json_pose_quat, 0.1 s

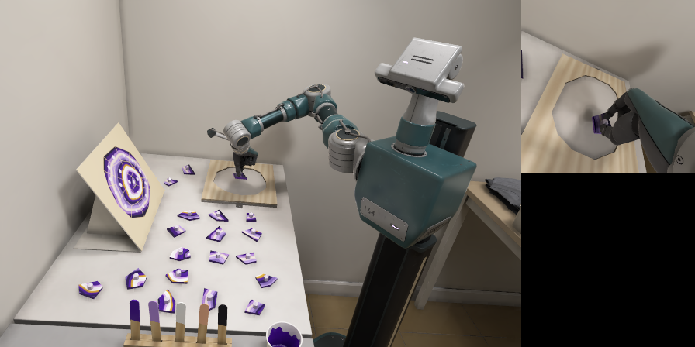R 121 -584 882, 0 -2 -100, -82 -57 1, 1, tips 15 35 124, 16 58 126, 6 45 63, -10 43 56, -22 42 51. Base. Camera 805 391 1512, -55 -69 -47, -81 58 10
{"arm": {"position": [0.121, -0.584, 0.882], "rotation": [0.007, 0.885, -0.465, 0.003], "gripper": 0.001, "thumb": [0.015, 0.035, 0.124], "index": [0.016, 0.058, 0.126], "middle": [0.006, 0.045, 0.063], "ring": [-0.010, 0.043, 0.056], "little": [-0.022, 0.042, 0.051]}, "base": [0.000, 0.000, 0.000]}

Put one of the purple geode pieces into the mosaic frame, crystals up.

{"arm": {"position": [0.060, -0.571, 0.878], "rotation": [0.005, 0.836, -0.548, -0.003], "gripper": 0.000, "thumb": [0.016, 0.047, 0.120], "index": [0.018, 0.047, 0.122], "little": [-0.021, 0.041, 0.051]}}
